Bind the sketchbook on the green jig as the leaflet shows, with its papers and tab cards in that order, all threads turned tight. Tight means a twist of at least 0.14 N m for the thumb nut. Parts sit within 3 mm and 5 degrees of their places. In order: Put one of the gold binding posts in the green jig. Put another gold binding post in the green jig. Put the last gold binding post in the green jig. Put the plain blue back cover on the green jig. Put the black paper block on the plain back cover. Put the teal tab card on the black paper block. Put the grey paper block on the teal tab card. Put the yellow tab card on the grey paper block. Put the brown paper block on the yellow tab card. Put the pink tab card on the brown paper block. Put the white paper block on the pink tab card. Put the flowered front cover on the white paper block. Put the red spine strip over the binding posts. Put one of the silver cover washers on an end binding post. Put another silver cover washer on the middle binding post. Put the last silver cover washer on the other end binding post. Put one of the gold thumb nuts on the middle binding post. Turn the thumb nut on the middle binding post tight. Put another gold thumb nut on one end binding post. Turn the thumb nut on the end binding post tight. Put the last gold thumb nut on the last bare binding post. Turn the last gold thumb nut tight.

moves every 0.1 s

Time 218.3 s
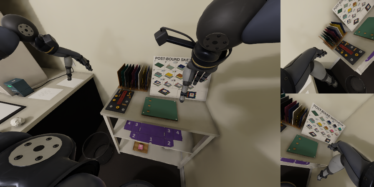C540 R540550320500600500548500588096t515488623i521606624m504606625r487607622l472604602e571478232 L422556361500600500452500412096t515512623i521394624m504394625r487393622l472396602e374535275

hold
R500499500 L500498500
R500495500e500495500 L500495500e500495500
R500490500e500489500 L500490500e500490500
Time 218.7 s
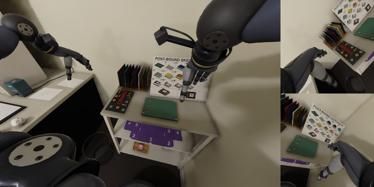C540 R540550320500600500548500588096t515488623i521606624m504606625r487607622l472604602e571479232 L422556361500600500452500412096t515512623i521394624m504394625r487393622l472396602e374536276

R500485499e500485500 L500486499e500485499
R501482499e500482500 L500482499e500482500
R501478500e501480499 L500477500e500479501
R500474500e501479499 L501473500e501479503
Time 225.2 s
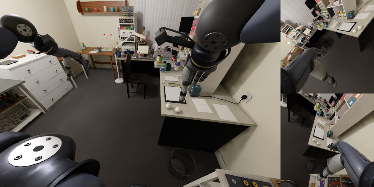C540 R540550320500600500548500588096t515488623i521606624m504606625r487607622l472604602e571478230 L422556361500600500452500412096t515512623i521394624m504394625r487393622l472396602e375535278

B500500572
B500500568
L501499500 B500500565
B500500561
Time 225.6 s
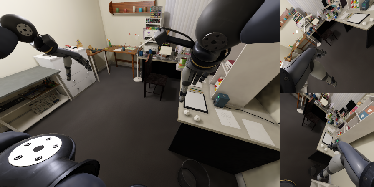C540 R540550320500600500548500588096t515488623i521606624m504606625r487607622l472604602e571478231 L422556361500600500452500412096t515512623i521394624m504394625r487393622l472396602e375535278

L501500500 B500500557
B500500553
B500500549
B500500545
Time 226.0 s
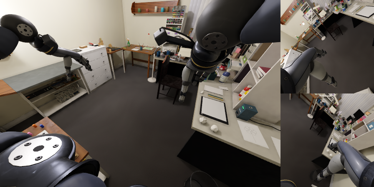C540 R540550320500600500548500588096t515488623i521606624m504606625r487607622l472604602e571478231 L422556361500600500452500412096t515512623i521394624m504394625r487393622l472396602e375535277

B500500540
L501499500 B500500534
B500500529
B500500524
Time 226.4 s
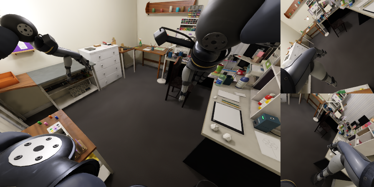C540 R540550320500600500548500588096t515488623i521606624m504606625r487607622l472604602e571478232 L422556361500600500452500412096t515512623i521394624m504394625r487393622l472396602e374535276

L501500500 B500500519
R501500499 B500500513
R502500499 L502500500 B500500508
hold
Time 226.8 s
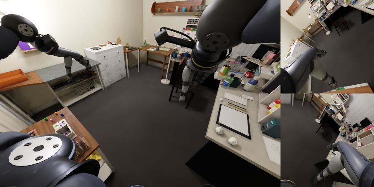C540 R540550319500600500548500588096t515488623i521606624m504606625r487607622l472604602e571478232 L422556361500600500452500412096t515512623i521394624m504394625r487393622l472396602e374535276

R501500500 B501500497
B503500490
B505500482
B507500476
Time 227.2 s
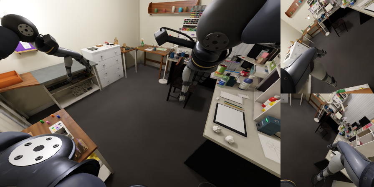C540 R540550320500600500548500588096t515488623i521606624m504606625r487607622l472604602e571478233 L422556361500600500452500412096t515512623i521394624m504394625r487393622l472396602e373535274

L502500502 B510500470
R502500500 B512500464
B513500458
R502500500 B514499452
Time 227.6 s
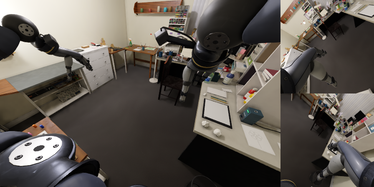C540 R540550319500600500548500588096t515488623i521606624m504606625r487607622l472604602e570478233 L423556361500600500452500412096t515512623i521394624m504394625r487393622l472396602e372535273

B516499447
B518499443
L502500500 B520499439
B521499433
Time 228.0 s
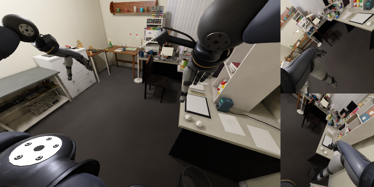C540 R540550319500600500548500588096t515488623i521606624m504606625r487607622l472604602e570478233 L423556361500600500452500412096t515512623i521394624m504394625r487393622l472396602e372535272

L502500501 B522499429
B523498426
B525498424
R502500499 B525498422
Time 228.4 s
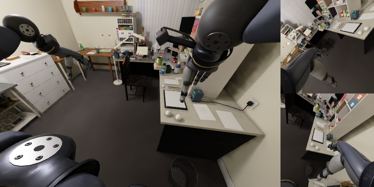C540 R540550319500600500548500588096t515488623i521606624m504606625r487607622l472604602e571478232 L423556362500600500452500412096t515512623i521394624m504394625r487393622l472396602e374535276

B525498420
B526498418
B527498417
B526498417
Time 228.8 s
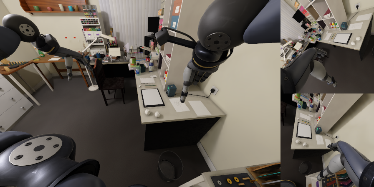C540 R540550319500600500548500588096t515488623i521606624m504606625r487607622l472604602e570478233 L423556361500600500452500412096t515512623i521394624m504394625r487393622l472396602e371535271

B526498417
B526498418
B526498418
L501499499 B525498420
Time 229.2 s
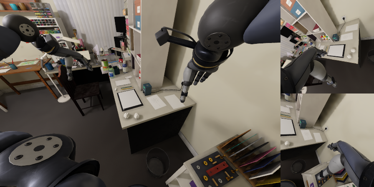C540 R540550319500600500548500588096t515488623i521606624m504606625r487607622l472604602e571478232 L423556361500600500452500412096t515512623i521394624m504394625r487393622l472396602e374535276

B525498423
B524498426
B523498428
B521498432
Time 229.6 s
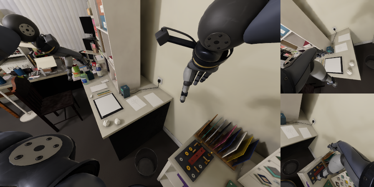C540 R540550319500600500548500588096t515488623i521606624m504606625r487607622l472604602e570478233 L423556361500600500452500412096t515512623i521394624m504394625r487393622l472396602e372535272

B520498437
B519498441
L499499498 B518498446
B516499451
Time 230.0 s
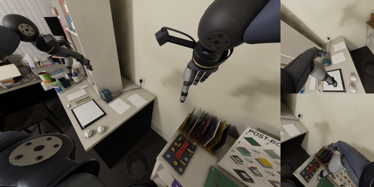C540 R540550319500600500548500588096t515488623i521606624m504606625r487607622l472604602e570478233 L423556361500600500452500412096t515512623i521394624m504394625r487393622l472396602e372535273

B514499457
L499500499 B512499461
R498499499 B510499467
B508499473
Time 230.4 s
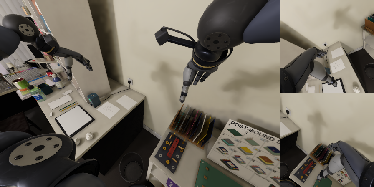C540 R540550319500600500548500588096t515488623i521606624m504606625r487607622l472604602e570478232 L423556361500600500452500412096t515512623i521394624m504394625r487393622l472396602e373535274

R499500499 B506499479
L499500499 B504499486
L498500498 B502499492
R499499499 L498499498
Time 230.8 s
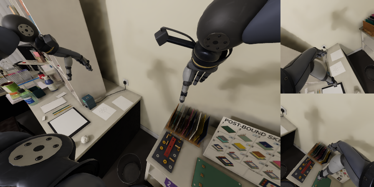C540 R540550319500600500548500588096t515488623i521606624m504606625r487607622l472604602e571478232 L422556361500600500452500412096t515512623i521394624m504394625r487393622l472396602e373535275

hold
hold
hold
hold
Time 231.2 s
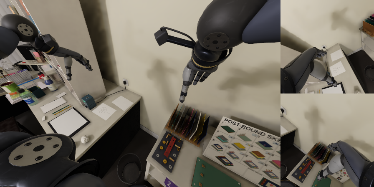C540 R540550319500600500548500588096t515488623i521606624m504606625r487607622l472604602e571478232 L422556361500600500452500412096t515512623i521394624m504394625r487393622l472396602e374535276

Rm500499500 B500500500
Ri498500500m500485500r500492501l500499501
Ri496500500m500453485r500462496l502480507
Ri495500500m501445465r502437471l505448498
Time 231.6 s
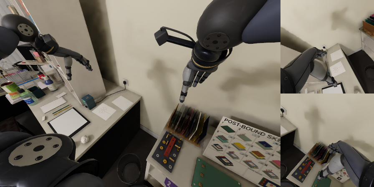C540 R540550319500600500548500588086t515488623i518605624m504574619r487582621l473593607e571478232 L422556361500600500452500412096t515512623i521394624m504394625r487393622l472396602e374535276

Rm502457453r502446450l507437471
Ri498500500m502481463r502472451l505458452
Rr501495472
Rl500500482
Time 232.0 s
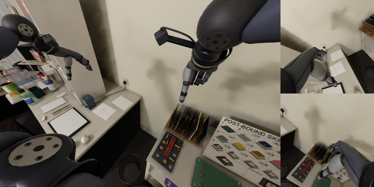C540 R540550319500600500548500588071t515488623i516605624m506544576r490540570l478538565e571478232 L422556361500600500452500412096t515512623i521394624m504394625r487393622l472396602e373535275

Rr500501497
R501502500t500508501i499492501r500500498l501500498
R502506499t500512501i499489501e505502503
R504514499t500512501i500488501e511506508
